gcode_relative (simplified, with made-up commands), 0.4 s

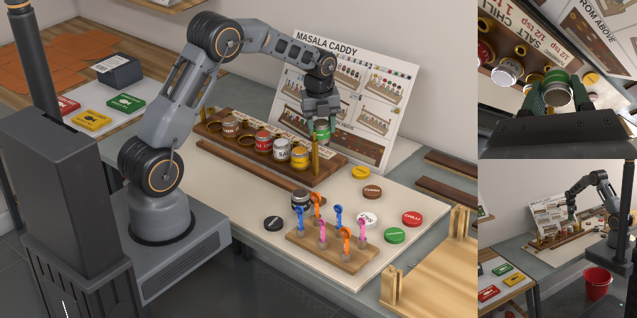R 560 -69 127, 1 0 -100, 76 -65 1, 45. Base. Camera -668 -1101 1096, 56 62 -55, 70 -71 -9

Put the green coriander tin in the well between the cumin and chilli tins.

G91 G1 X-14.9 Y91.5 Z20.9 A0.3 B0.3 C0.5 S35.0
